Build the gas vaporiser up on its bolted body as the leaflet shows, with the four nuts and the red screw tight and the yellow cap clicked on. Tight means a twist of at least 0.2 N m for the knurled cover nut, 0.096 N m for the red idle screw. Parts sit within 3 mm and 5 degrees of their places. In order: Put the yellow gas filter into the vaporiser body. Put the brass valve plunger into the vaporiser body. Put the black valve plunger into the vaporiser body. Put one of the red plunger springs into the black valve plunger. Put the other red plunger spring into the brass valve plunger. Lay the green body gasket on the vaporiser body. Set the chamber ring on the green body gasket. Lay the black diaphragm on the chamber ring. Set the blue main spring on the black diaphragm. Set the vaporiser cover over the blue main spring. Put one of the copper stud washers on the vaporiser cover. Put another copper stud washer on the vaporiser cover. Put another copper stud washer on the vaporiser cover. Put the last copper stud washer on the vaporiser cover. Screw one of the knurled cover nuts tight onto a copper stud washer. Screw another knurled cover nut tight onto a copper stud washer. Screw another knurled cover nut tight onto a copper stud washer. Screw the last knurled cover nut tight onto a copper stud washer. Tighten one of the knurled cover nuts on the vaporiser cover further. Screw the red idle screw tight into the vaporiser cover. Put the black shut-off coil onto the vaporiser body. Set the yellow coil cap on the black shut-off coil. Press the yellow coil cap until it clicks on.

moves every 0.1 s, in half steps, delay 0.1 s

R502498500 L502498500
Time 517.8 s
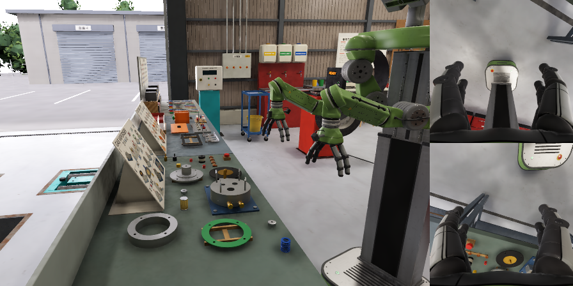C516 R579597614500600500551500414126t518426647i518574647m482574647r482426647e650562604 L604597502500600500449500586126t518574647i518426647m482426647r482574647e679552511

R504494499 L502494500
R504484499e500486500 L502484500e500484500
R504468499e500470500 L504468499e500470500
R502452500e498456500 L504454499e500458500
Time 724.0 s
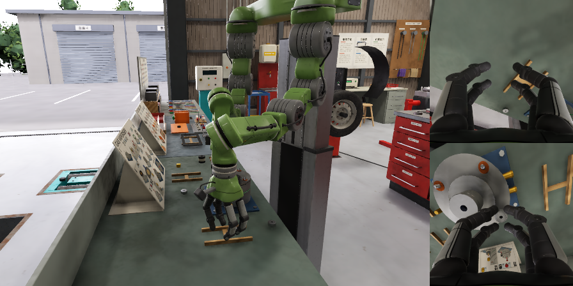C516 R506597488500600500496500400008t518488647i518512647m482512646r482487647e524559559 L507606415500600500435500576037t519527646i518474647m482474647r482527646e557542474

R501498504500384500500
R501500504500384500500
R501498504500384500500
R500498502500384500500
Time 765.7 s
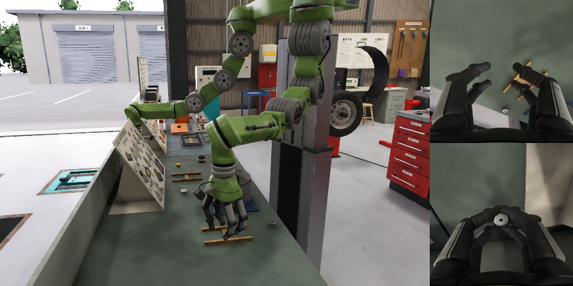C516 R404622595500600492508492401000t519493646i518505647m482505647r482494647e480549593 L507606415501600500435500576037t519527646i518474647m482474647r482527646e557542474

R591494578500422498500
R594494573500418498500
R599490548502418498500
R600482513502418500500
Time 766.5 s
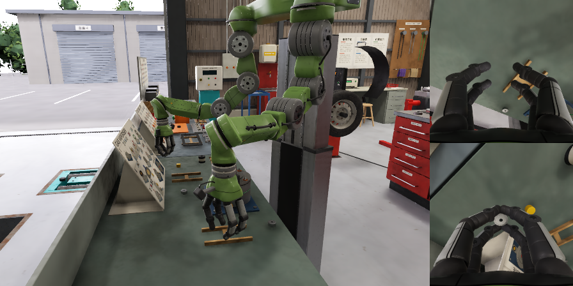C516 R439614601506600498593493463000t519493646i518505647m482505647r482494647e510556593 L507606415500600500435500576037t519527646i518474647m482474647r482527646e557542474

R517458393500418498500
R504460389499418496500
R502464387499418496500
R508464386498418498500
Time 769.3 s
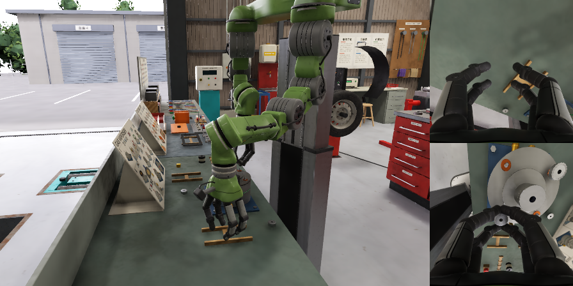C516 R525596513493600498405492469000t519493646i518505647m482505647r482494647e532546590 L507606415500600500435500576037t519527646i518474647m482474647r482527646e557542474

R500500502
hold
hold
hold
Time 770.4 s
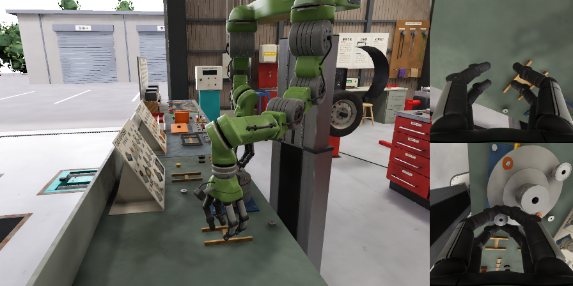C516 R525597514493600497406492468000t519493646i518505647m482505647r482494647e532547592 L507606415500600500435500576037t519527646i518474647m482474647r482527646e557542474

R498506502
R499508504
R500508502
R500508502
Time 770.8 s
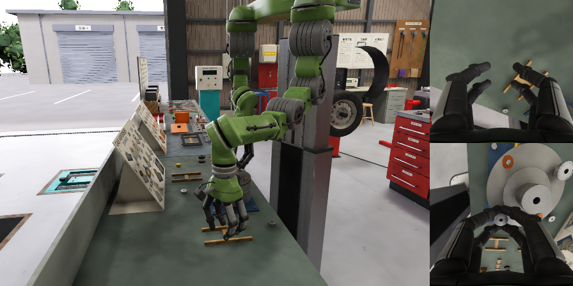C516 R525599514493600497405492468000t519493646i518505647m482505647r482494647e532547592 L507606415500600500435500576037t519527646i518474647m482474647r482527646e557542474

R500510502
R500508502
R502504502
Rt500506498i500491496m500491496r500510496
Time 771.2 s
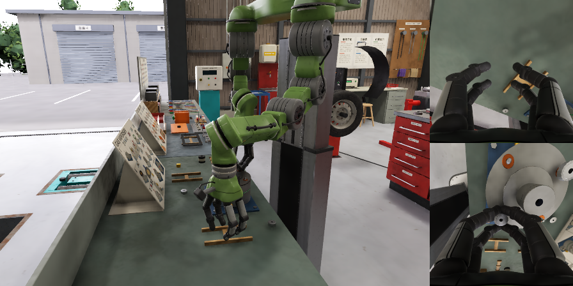C516 R524600514493600497405492468000t519493647i518505647m482506647r482494647e532548592 L507606415500600500435500576037t519527646i518474647m482474647r482527646e557542474

Rt500505498i500492497m500492497r500508497
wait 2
R500500502500546500500t500506498i500490496m500490496r500510496
R500500500500592500500t500507497i500489495m500489495r500511495
R500500500500614500500
R500498500500616500500m500488494
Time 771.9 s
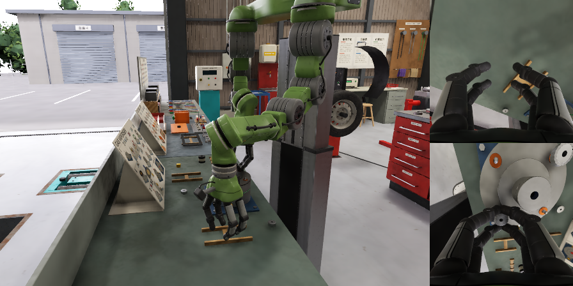C516 R524600514492600500400492498000t519493647i518504647m482506647r482494647e532549590 L507606415500600500435500576037t519527646i518474647m482474647r482527646e557542474

R500498500500618500500
R500500500500616500500
R500500500500616500500
R500498500500616500500m500491496
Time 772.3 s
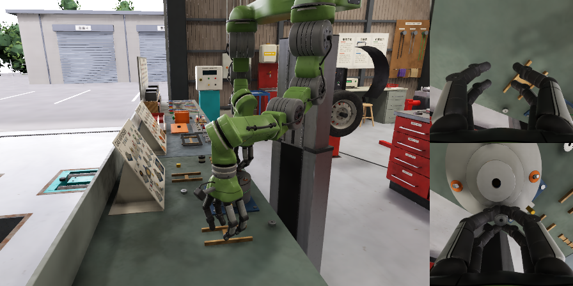C516 R524601514495600505431493572000t519493647i518504647m482504646r482496646e532552586 L507606415500600500435500576037t519527646i518474647m482474647r482527646e557542474

R498498500500618500500
R498498502500616500500
R498498502500616500500e499508496
R498500500502616500500e498502498
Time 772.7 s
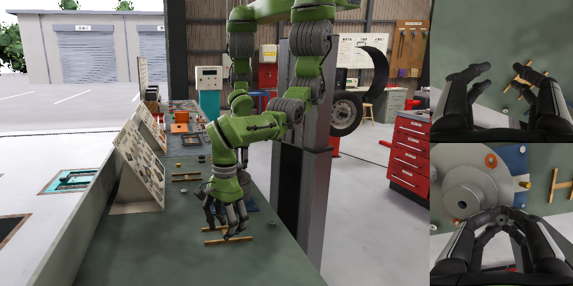C516 R525600514501600507507493600000t519495646i518503646m482504646r482497646e531555584 L507606415500600500435500576037t519527646i518474647m482474647r482527646e557542474

R498500502502616500500m500490495
R498498502500618500500e499512506
R500498502500618500500
R500498502500616500500
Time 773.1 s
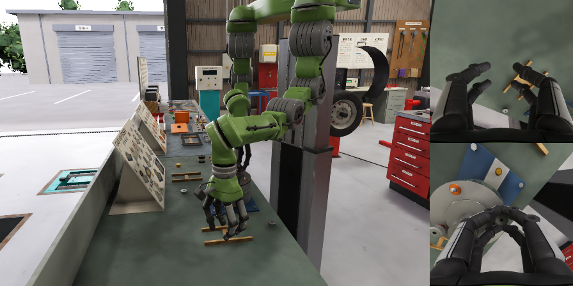C516 R524601514506600505578492562000t519495646i518503646m482505647r482497645e531557585 L507606415500600500435500576037t519527646i518474647m482474647r482527646e557542474

R498500502500616500500t499507497
R498500502502616500500
R500498502502618500500
R500498502500618500500
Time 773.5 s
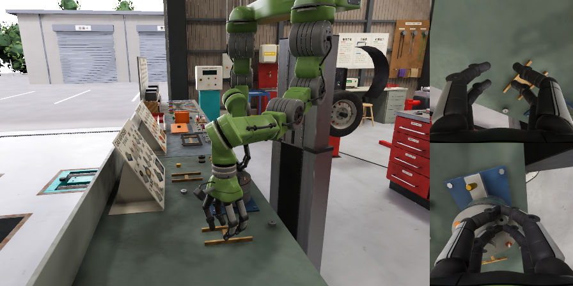C516 R524600514508600499599492485000t519495646i518503646m482505647r482498645e532562587 L507606415500600500435500576037t519527646i518474647m482474647r482527646e557542474

R500498502498616500500
R500498502500616500500
R500500502500616500500
R500500502500616500500
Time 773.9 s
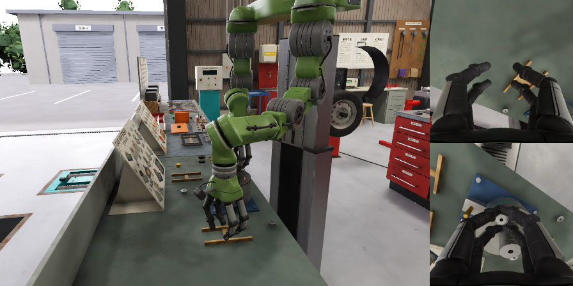C516 R524600514504600494556492417000t519495646i518502646m482505646r482497645e532566589 L507606415500600500435500576037t519527646i518474647m482474647r482527646e557542474

R500498502500618500500
R500498502500618500500
R502500502500616500500
R502500502500616500500
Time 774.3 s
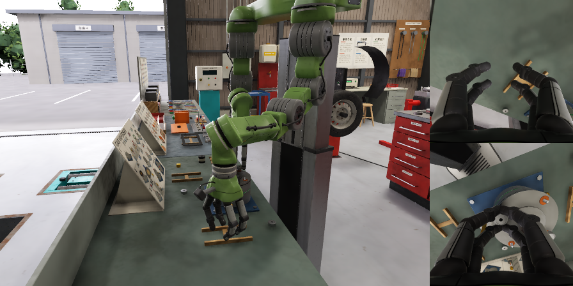C516 R524600514497600493466493406000t519494646i518502646m482504646r482497646e532568589 L507606415500600500435500576037t519527646i518474647m482474647r482527646e557542474

R503498504500616500500
R502498502500608500500
R502500502500570500500
R500498502498528500500
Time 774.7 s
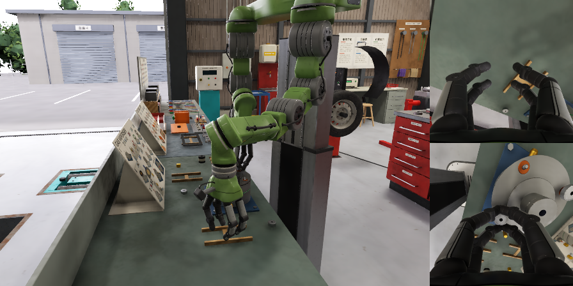C516 R524600514493600497414493450000t519494646i518502646m482504646r482497645e532568587 L507606415500600500435500576037t519527646i518474647m482474647r482527646e557542474

Ri500491496
R500500502500500500500t500505498i500494497m500493497r500505498
hold
Ri500493497m500492497r500506498
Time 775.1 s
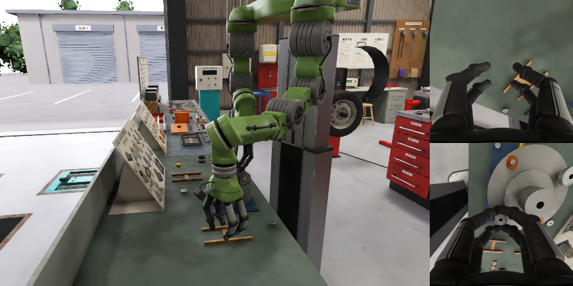C516 R524600514493600497408492462000t519494647i518502646m482504646r482497646e532568587 L507606415500600500435500576037t519527646i518474647m482474647r482527646e557542474

Ri500495498m500494497r500505498
R502496502502500498500t500503498i500498498m500497498r500502498
R500492502503492495500t500498499i500504500m500503499r500496500
R500488502503454493500t500495500i500509501m500507500r500492501
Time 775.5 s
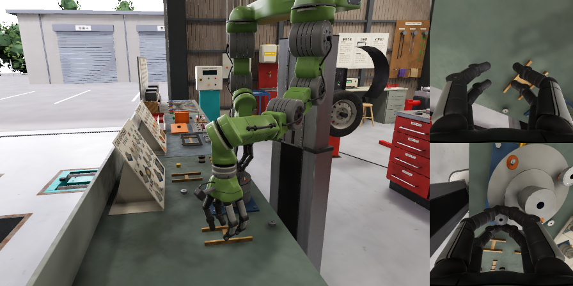C516 R524600514494600498408494461000t519494646i518503645m482504646r482497645e532568586 L507606415500600500435500576037t519527646i518474647m482474647r482527646e557542474

R500486502503412493500t499494501i500509501m500508501r500492501
R500486502503390495500i500507501m500507501r500494501e499462504
R500490502505384497500i500503500m500503500e501448506
R500492502504384497500r500499500e501456506
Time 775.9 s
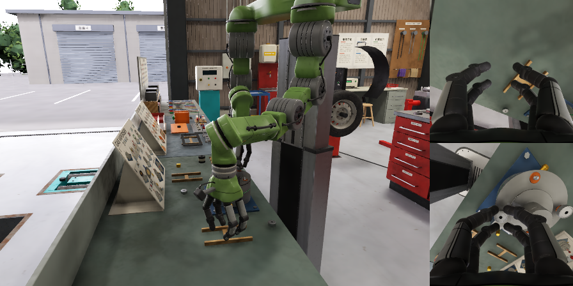C516 R524598514499600499447499415007t518489647i518512647m482512646r482488647e532563586 L507606415500600500435500576037t519527646i518474647m482474647r482527646e557542474

R500496502500384500500i500499500m500499500e501472506
R500498502498384500500r500501500
R502500502500384500500
R500500502500384500500
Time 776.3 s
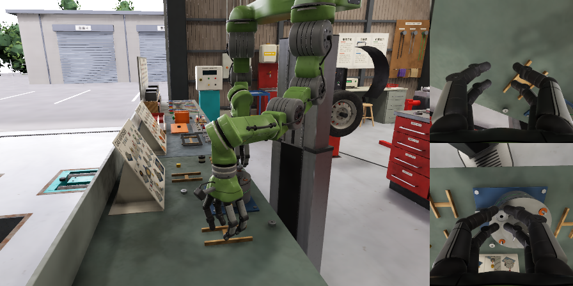C516 R524597514500600500527500404007t518488647i518512647m482511646r482488647e532556588 L507606415500600500435500576037t519527646i518474647m482474647r482527646e557542474

R500498502500384500500
R500498502500384500500
R502498502500384500500
R502500502500384500500
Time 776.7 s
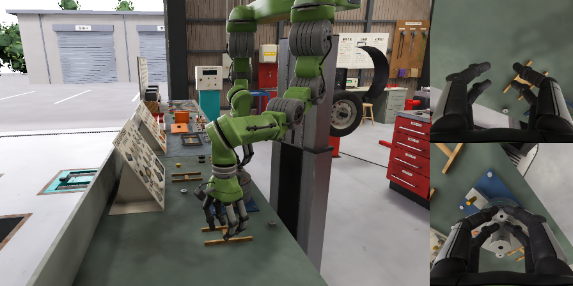C516 R524597514500600500589500455007t518488647i518511647m482511646r482489647e532552589 L507606415500600500435500576037t519527646i518474647m482474647r482527646e557542474

R500500502500384500500e501476506
R501500504500384500500
R500498502498384500500
R500498502498384500500
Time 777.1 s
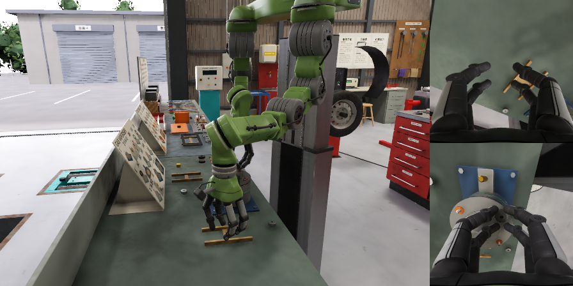C516 R524597514500600500594500535007t518488647i518511647m482511646r482489647e532548589 L507606415500600500435500576037t519527646i518474647m482474647r482527646e557542474

R500500502500384500500r500499500
R500500502500384500500
R502498502500384500500
R503498504500384500500e500496500
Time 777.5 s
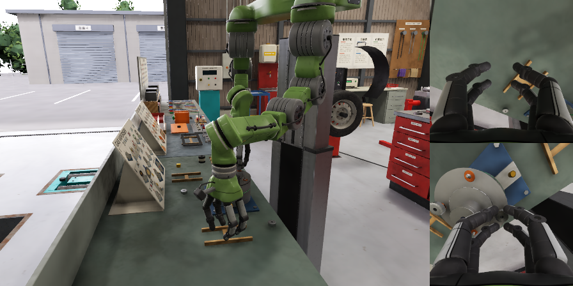C516 R524597514500600500528500596007t518488647i518511647m482511646r482489647e532544590 L507606415500600500435500576037t519527646i518474647m482474647r482527646e557542474

R500498502500384500500
R500498502498384500500e500500500
R500498502498384500500
R500500502500384500500e500498500
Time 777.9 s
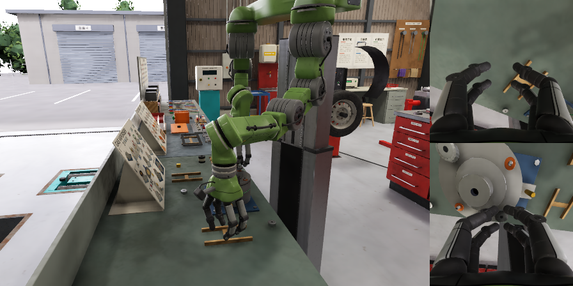C516 R524597514500600500457500590007t518488647i518511647m482511646r482488647e532543590 L507606415500600500435500576037t519527646i518474647m482474647r482527646e557542474

R500500502500384500500e500500498
R503506504500384500500
R503512504500384500500e500506502 Le500498500
R500514502500384500500e500504500
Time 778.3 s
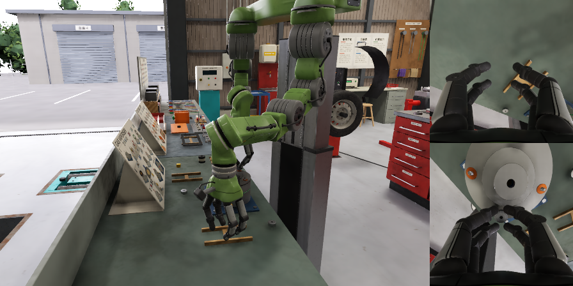C516 R525598514500600500404500530007t518488647i518511647m482511646r482488647e532543590 L507606415500600500435500576037t519527646i518474647m482474647r482527646e557543474

R500514502500392500500
R500508502500430500500
hold
R501500496500494500500
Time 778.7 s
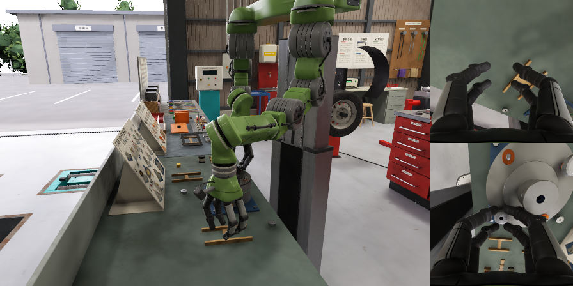C516 R524600515500600500405500469007t519488647i518511647m482511646r482488647e532543591 L507606416500600500435500576037t519527646i518474647m482474647r482527646e557542474

hold
R503500495502498500500t500501500
Rt500503500m500498500r500503500
Rt500505500m500496500r500505500
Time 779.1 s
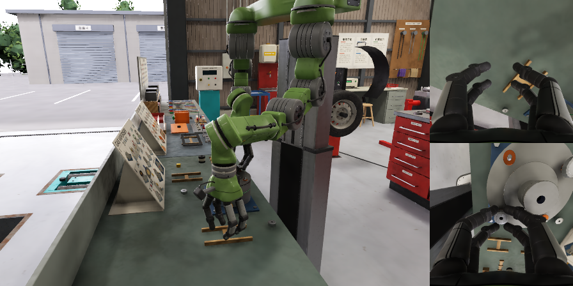C516 R524601515500600499405500469006t519489647i518511647m482511646r482488647e532543591 L507606415500600500435500576037t519527646i518474647m482474647r482527646e556542474

Rt500506500m500495500r500505500
Rt500506499m500495500r500505500
Rt499503498i500498499m500499499r500502499
Rt499507496i500490496m500493496r500508496
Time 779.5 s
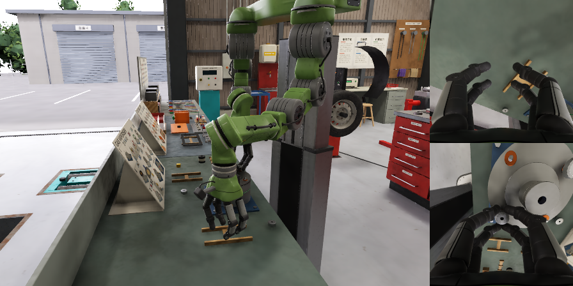C516 R525600515500600499405500469003t519492648i518512647m482507647r482493647e532543591 L507606415500600500435500576037t519527646i518474647m482474647r482527646e557542474

Rt499512494i500483492m500486492r500515492
Rt500514493i500480490m500482490r500518490
R500500500502508500500m500482491
R500500500500548500500i500484492r500518491
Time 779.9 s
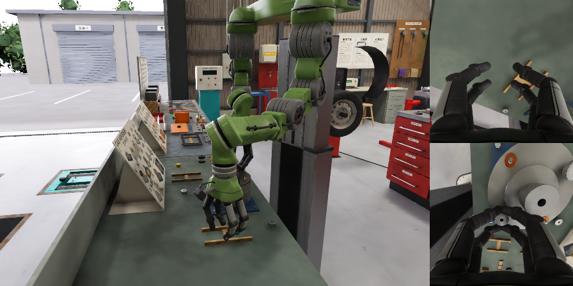C516 R525601514500600500405500470000t519495646i518506645m482506645r482495645e532543591 L507606415500600500435500576037t519527646i518474647m482474647r482527646e557542474

R500500502500594500500
R500498502500618500500
R500498502500624500500
R500500502500624500500
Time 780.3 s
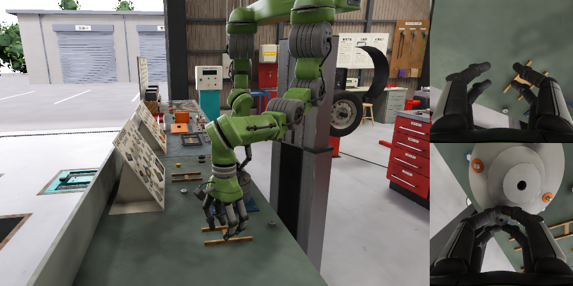C516 R524601514500600500405500532000t519495646i518506645m482506645r482495646e532545590 L507606415500600500435500576037t519527646i518474647m482474647r482527646e557542474

R500500502500622500500
R500498502500624500500
R502498502500624500500
R500498500500624500500
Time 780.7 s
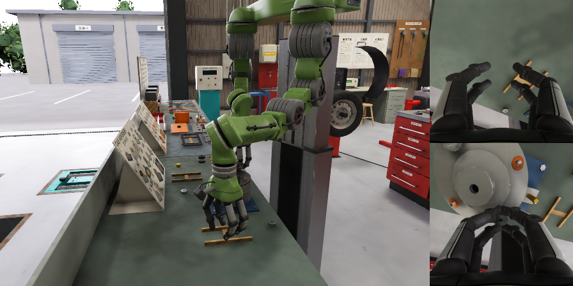C516 R524601514500600500465500594000t519496645i518503644m482506645r482496646e532550590 L507606415500600500435500576037t519527646i518474647m482474647r482527646e557542474

R500500500500622500500
R500500502500622500500
R500498502500622500500
R500498502500624500500
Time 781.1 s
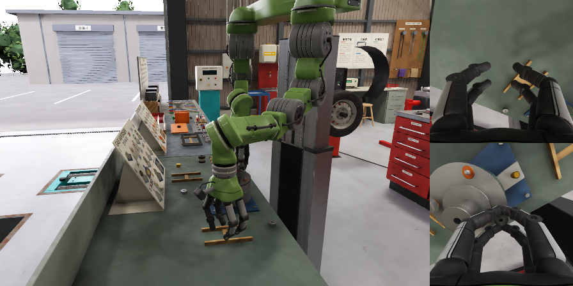C516 R525601514500600500549500587000t519497645i518503644m482506645r482496646e532554589 L507606415500600500435500576037t519527646i518474647m482474647r482527646e557542474

R500498500500624500500
R500500502500624500500
R500498502500622500500
R500498502502622500500
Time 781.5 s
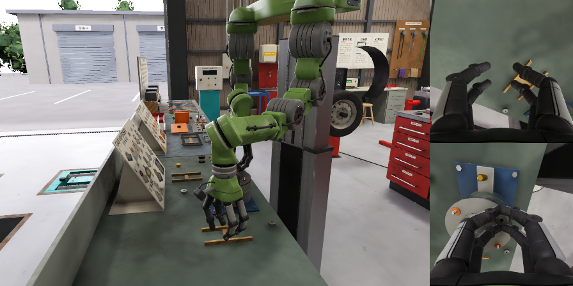C516 R524601514500600499598500518000t519496645i518503644m482504645r482498645e532558588 L507606415500600500435500576037t519527646i518474647m482474647r482527646e557542474

R500500502502624500500
R500498502500624500500
R500498502500624500500e499506496
R500498502500624500500t499511494e500498498
